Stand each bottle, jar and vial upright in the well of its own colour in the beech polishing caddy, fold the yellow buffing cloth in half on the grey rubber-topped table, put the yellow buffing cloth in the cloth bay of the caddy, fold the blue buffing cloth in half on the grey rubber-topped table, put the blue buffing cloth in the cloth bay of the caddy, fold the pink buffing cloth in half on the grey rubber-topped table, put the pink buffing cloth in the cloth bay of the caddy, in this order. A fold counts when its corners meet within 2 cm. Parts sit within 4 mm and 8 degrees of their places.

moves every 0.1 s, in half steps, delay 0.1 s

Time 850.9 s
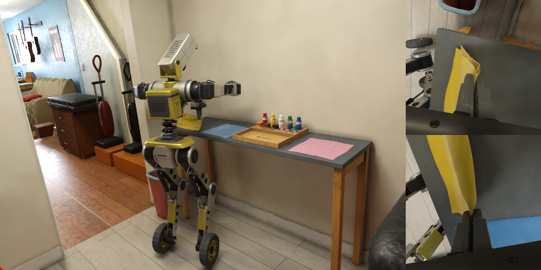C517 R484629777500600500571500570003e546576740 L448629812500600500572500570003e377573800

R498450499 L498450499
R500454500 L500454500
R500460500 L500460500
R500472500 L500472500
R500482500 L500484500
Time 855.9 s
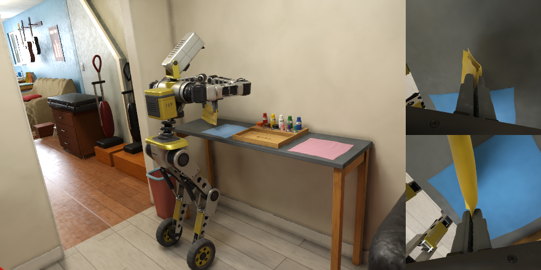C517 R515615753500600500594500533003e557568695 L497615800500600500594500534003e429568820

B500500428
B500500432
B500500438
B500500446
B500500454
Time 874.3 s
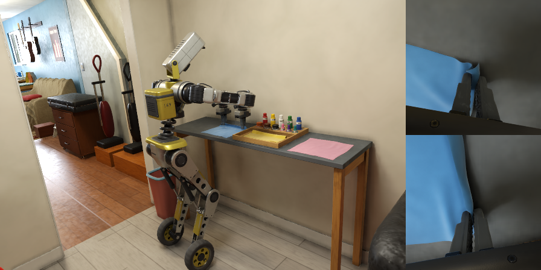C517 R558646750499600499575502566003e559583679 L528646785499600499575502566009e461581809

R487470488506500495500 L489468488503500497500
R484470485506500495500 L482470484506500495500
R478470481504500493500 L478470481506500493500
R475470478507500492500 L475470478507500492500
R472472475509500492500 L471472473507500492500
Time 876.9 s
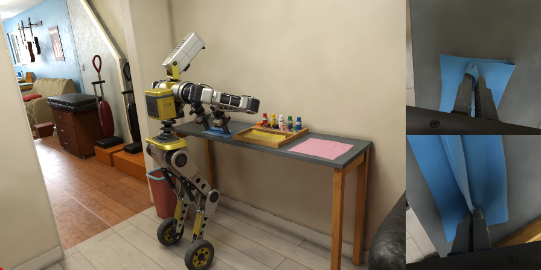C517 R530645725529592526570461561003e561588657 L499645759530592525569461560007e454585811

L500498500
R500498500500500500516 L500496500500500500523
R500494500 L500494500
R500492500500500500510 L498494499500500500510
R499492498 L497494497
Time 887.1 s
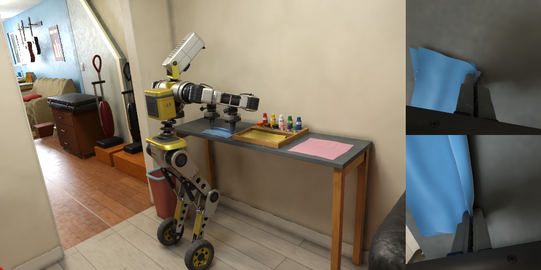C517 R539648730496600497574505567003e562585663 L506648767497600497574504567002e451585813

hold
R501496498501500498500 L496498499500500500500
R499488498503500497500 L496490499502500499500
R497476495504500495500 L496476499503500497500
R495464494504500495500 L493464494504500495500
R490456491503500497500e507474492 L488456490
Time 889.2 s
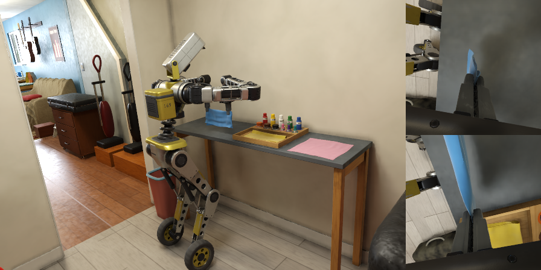C517 R534613725500600500574500567003e565570661 L500613763500600500575500567002e452568815

hold
hold
hold
hold
hold
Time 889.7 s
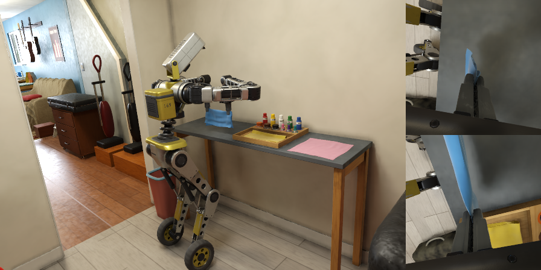C517 R534614725500600500574500567003e564570661 L500613763500600500575500567002e452568815

hold
hold
hold
hold
hold
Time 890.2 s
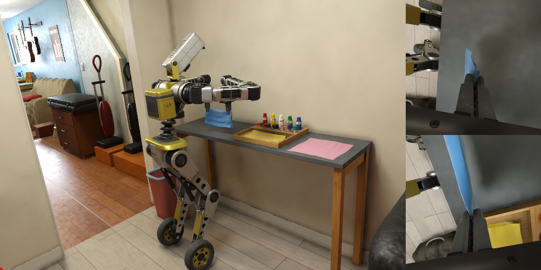C517 R534614725500600500574500567003e564570661 L500613763500600500575500567002e452568815

hold
hold
hold
hold
hold
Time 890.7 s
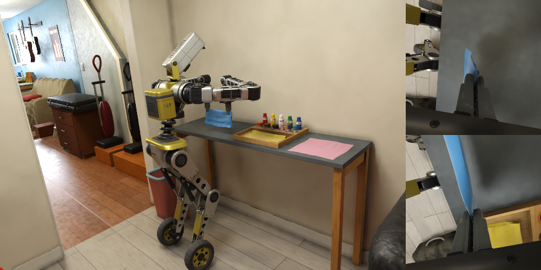C517 R534614725500600500574500567003e564570661 L500613763500600500575500567002e452568815

B500500498
B500500488
B500500472
R501500498 L502500499 B500500456
B500500445
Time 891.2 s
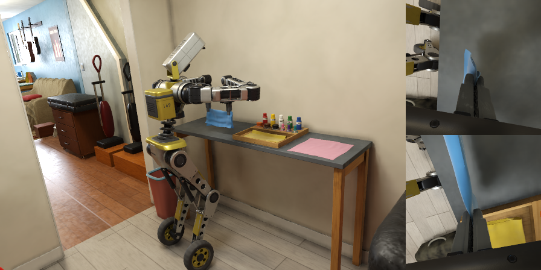C517 R535614722500600500577500564003e563570656 L503613761500600500577500563002e457568815

R501500498 B500500437
R501500498500502500500 B500500435
B500500437
B500500445
B500500457
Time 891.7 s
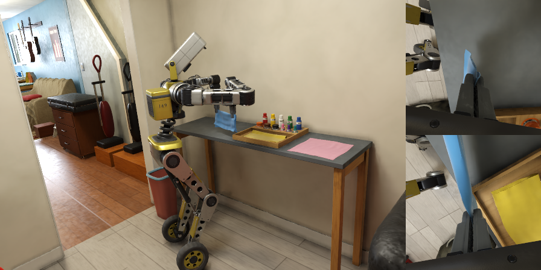C517 R539614700500600500590500544003e551570630 L517614745500600500590500544002e485568809

R499500502 B500500473
B500500489
L499500502
R499500502
hold
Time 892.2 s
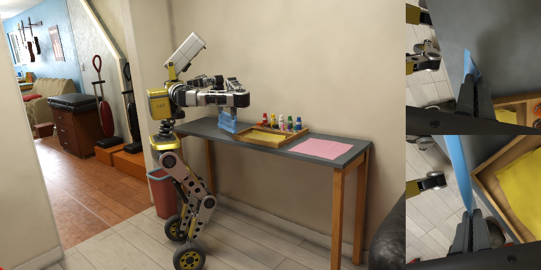C517 R539614692500600500594500535003e545570621 L522613739500600500593500535002e495568805

hold
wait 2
R505500497 L504500495
R513500491500498500500 L509500490500498500500
R523500486500494500500 L515500484500494500500
R535500481500492500500 L521500477500492500500
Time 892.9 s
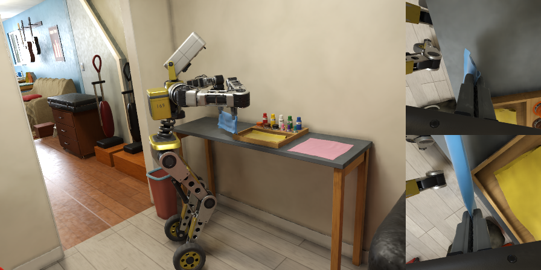C517 R541614691500600500593500536003e544570620 L522614738500600500593500536002e496568804

R545500474500490500500 L529500467500490500500
R555500468500490500500 L535500460501488498500
R560500466500488500500 L540500455501488498500
R565500465501486498500 L543500452500486500500
R567500463501484498500 L544500450498484499500
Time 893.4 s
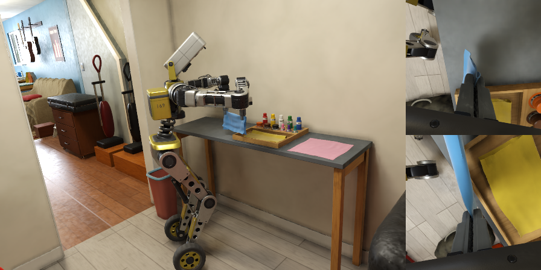C517 R554614684499600500589501545003e542570614 L531614728500600500589500546002e504568795

R568500461500484500500 L544498448499484498500
R567500463498486499500 L544498448501486498500
R567500463499486498500 L544500448500486500500
R565500465501484498500 L546502451500484500500
R565500465500484500500 L546500451501484498500
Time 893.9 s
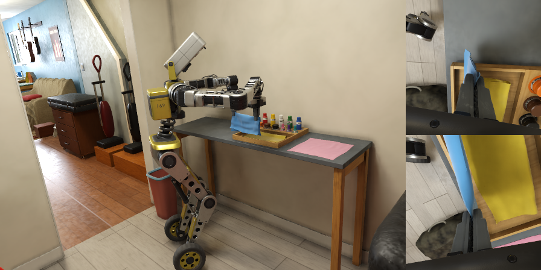C517 R572614673500600499582501558003e540569610 L543613714499600500582500558002e513567779

R562500466500486500500 L542500450499486498500
R557500471501488498500 L538500455498488499500
R547500476501488498500 L532500463500490500500
R535500481498490499500 L525500470501492498500
R525500486498494499500 L518500480499494498500
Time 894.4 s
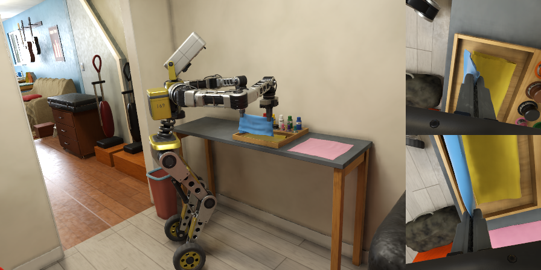C517 R588614664499600500574500568003e541569611 L554614701499600500574501568002e517566763

R515498492 L512498489498496499500
R507498498501498498500 L506498493500498500500
hold
hold
hold
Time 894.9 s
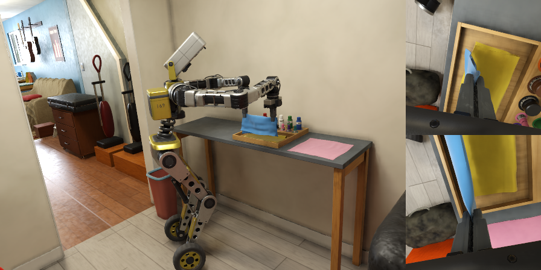C517 R592613662500600500571500570003e541569612 L557613698500600500571500570002e518565758

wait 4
L500500500500498500500
hold
R502508501e500498500 L501508502500500500500
R503516503e501498502 L503518503
R507524506 L505526506
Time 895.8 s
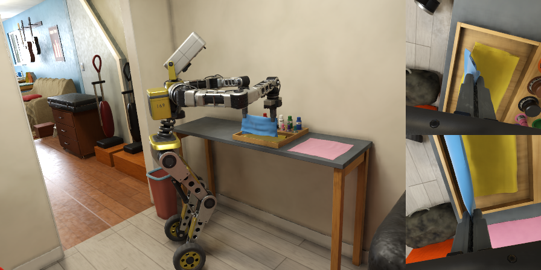C517 R592615662500600499571500570003e541569612 L557615698500600500571500570002e518566759

R507528506 L507530506
R507532506 L508530509
R508530509499500502500 L508528509498500501500
R513528512497500503500 L511528512497500503500
R516526517497498503500 L516526515497500503500
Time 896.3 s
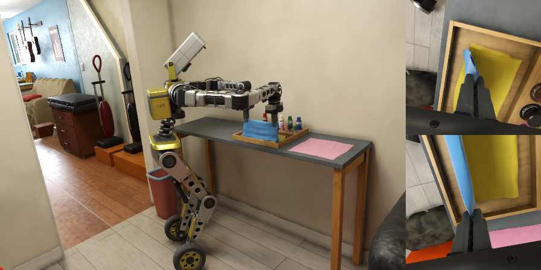C517 R594623665499600499571501570003e542571615 L559623700499600499571502570002e518570759

R519524520497500503500 L519524520497500503500
R523524521497500503500 L520524523497500503500
R524526524495500503500 L524526524497500503500
R526528526 L528528527498500501500
R528528527498500501500 L526530526498500501500
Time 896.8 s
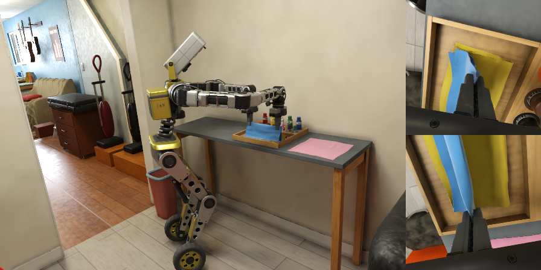C517 R600630671495600496571506570003e546574627 L565630706495600496571506570002e517573760

R526528524497500503500 L526530526495498503500
R524528524497498503500 L525528522
R522528523496498501500 L521526521497500503500
R520524518496500501500 L516524517497500503500
R513520512497500503500 L514520515497500503500
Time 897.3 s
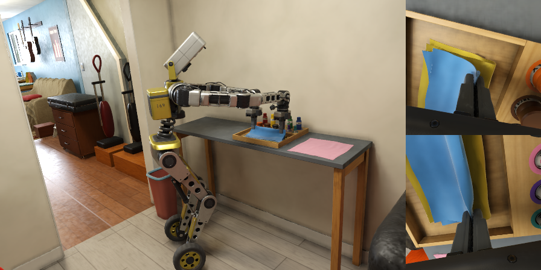C517 R607638677493599493571510570003e548576645 L572638713492599493571510570002e517577759

R508514509497500503500 L510514509497500503500
R505510506 L505510504497500503500
R501504502498500499500e488498557 L503506503
hold
hold
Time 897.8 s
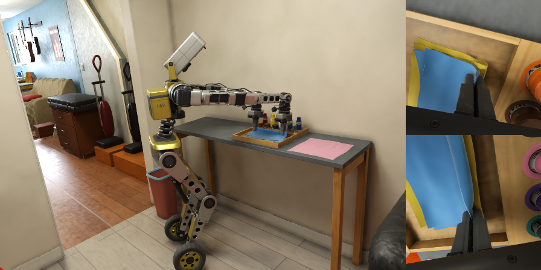C517 R609641679490599491571513570003e545576664 L574641715490599491571514569002e517579756

hold
R506498502503500497511e509504455 L503498503503500497512
R505496506507500492521e520506410 L507496506507500492522
R503496503509500492500 L507494506509500490500
R505494506511500491506 L507494506511500491506
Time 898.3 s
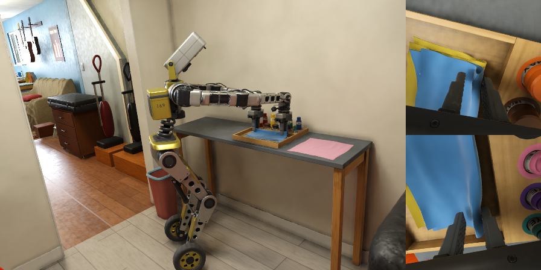C517 R609640679495600494571508570024e547576655 L575640716494600494571508570024e517578757

R506490508510500493500 L506492508509500492500
R505488506508500494500 L505488504506500493500
R503480505 L503480503
R500470500 L500472500
R492456491 L493456494500500500500
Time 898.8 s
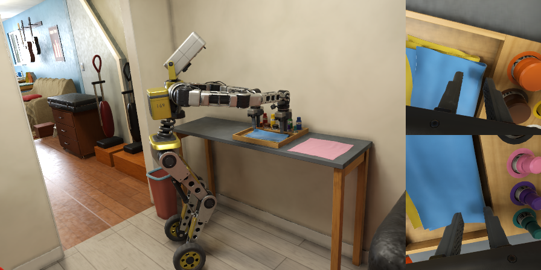C517 R611636681500600500571500570030e548576646 L576636717500600500571500570030e517576758

R484446483 L481444486
R470454468 L467454471
R458472459 L454472464
R463488462 L460486467
R476494476e493494460 L473492478
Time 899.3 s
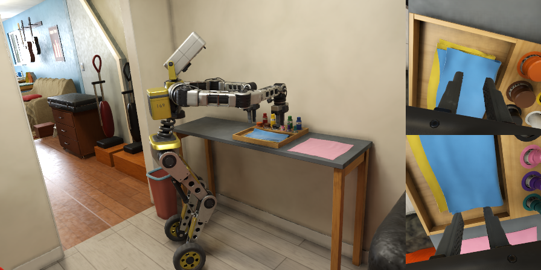C517 R603625673501600500571499570030e547572631 L568626710500600500571500570030e517571762

R488498490 L488496490
R497498497
L500500500
R500500500
R500502500500500500497 L501502498500500500496
R498512499 L499512498
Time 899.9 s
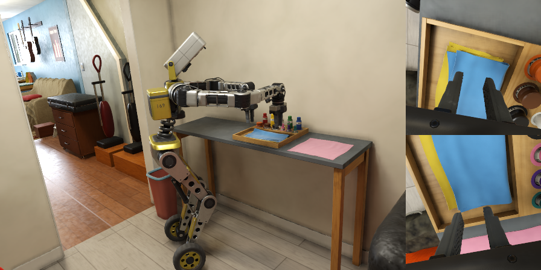C517 R601624671500600500571500570030e546571625 L565625709500600500571500570030e517570762

R497526497500500500491 L495524496500500500492
R492546491 L492544493
R491562489500500500496 L490562491500500500496
R492566491 L491566489
R493560496 L494560492
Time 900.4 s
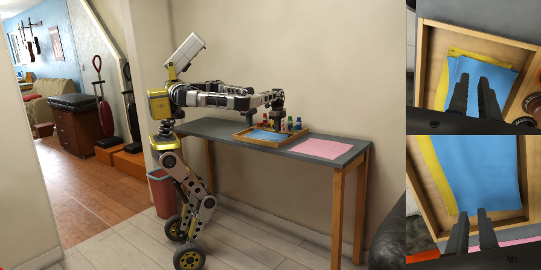C517 R599634670500600500571500570014e545576623 L564634707500600500571500570014e517575762

R496542499 L497542497
R501526498 L500524500
R500516500 L500516500
R500512500 L500512500
R500506500 L500506500
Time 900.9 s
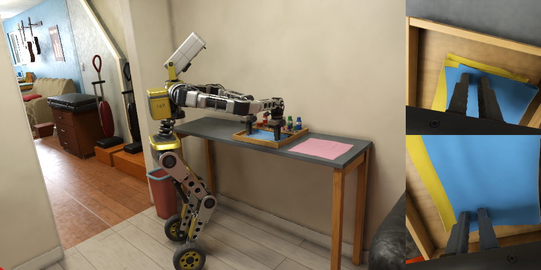C517 R599645669500600500571500570014e544581623 L563645706500600500571500570014e516580760

L500506500500500500497
L499504498500500500509
R501504498 L498504493
R503504497 L496506491
R504506495 L495504488
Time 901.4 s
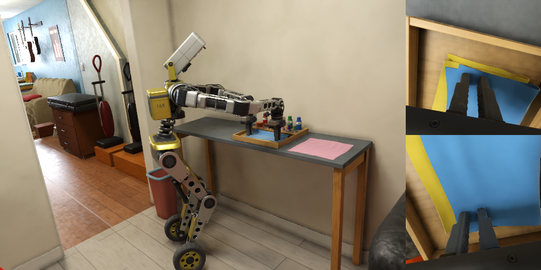C517 R599645669500600500571500570014e544581623 L563645705500600500571500570013e516581760

hold
hold
hold
L500498500
L501490498499500502517
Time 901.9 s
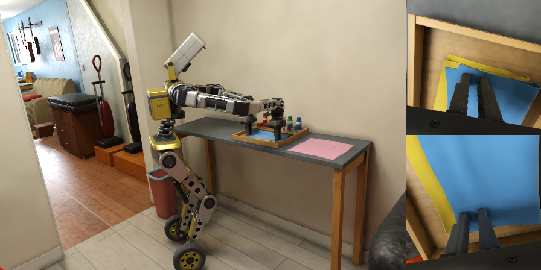C517 R599645669500600500571500570014e544581623 L562645704500600500571500570013e516581759

L501478496
L500468494498500501520
L500472494497500503500
L502484494496500505500
L502492494
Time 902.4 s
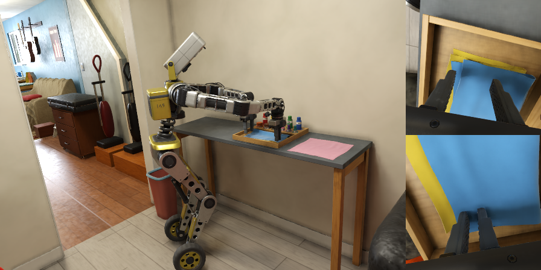C517 R599645669500600500571500570014e544581623 L562639703498600498571502570050e517578759

hold
hold
hold
L493508502500500500497
L487516502
L489522503
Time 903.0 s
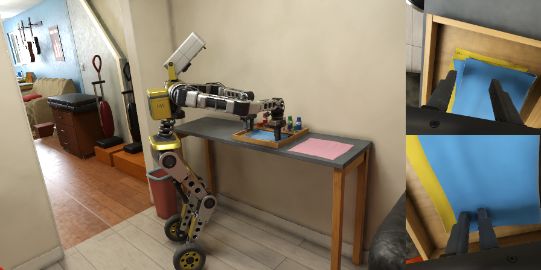C517 R599645669500600500571500570014e544581623 L561639703497600498571504570047e517578759

L491522502
L496518501
L500512500
hold
hold
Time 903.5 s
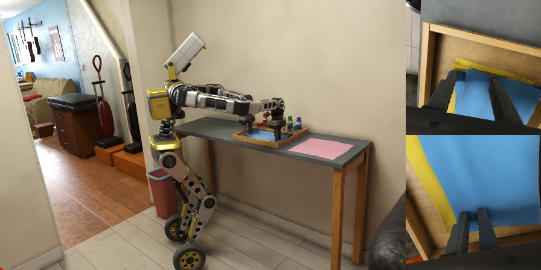C517 R599645669500600500571500570014e544581623 L559643703497600497571504570047e516580760

hold
L500502500498500501500
L500504500497500503500
L502506501497500503500
L502506501497500503496
L502504501499500502494
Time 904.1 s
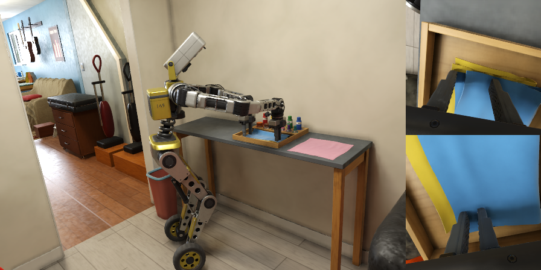C517 R599645669500600500571500570014e544581623 L559644703496600496571506570047e516581760

L503502503502500499494
hold
L503502503501500498497
L505504504
L505502504502500501495
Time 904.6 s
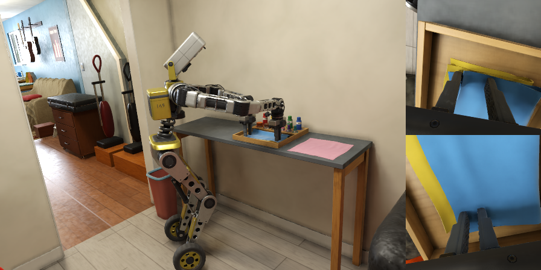C517 R599645669500600500571500570014e544581623 L560644704496600496571505570034e516581760

L503502503502500501500
L503502503
hold
L502502501
hold
